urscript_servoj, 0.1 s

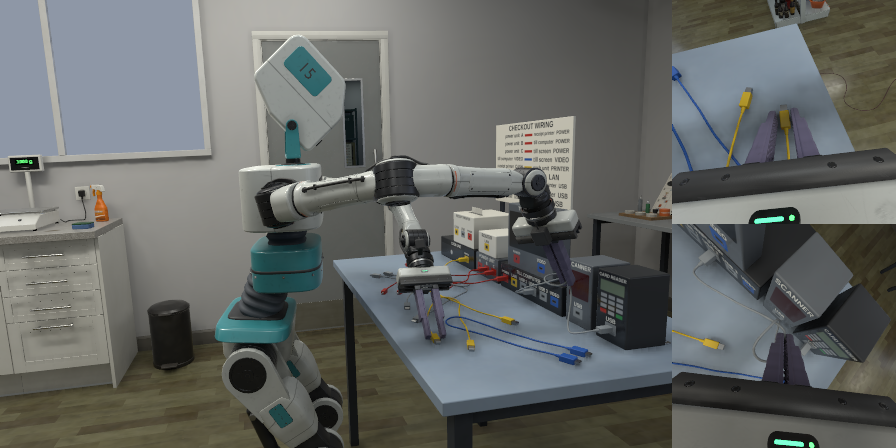R joints 103 35 -110 56 -74 58 -27, 710 -290 133, 43 15 -89, 67 -71 21, 3. L joints 90 -12 -114 75 -80 22 -4, 404 -296 19, 4 -71 -71, -100 -6 0, 23. Torso joints 323. Base. Camera 192 -1325 444, -1 99 -15, 100 0 -5
servoj([1.8009, 0.6159, -1.9270, 0.9849, -1.2901, 1.0207, -0.4792]) # right
rq_move(249) # right
servoj([1.5700, -0.2048, -1.9928, 1.3043, -1.3986, 0.3796, -0.0702]) # left
rq_move(209) # left
set_torso([0.323])
set_base([0.000, 0.000, 0.0000])

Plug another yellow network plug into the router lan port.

rq_move(255) # right
servoj([1.5704, -0.2046, -1.9929, 1.3046, -1.3990, 0.3793, -0.0691]) # left
rq_move(255) # left
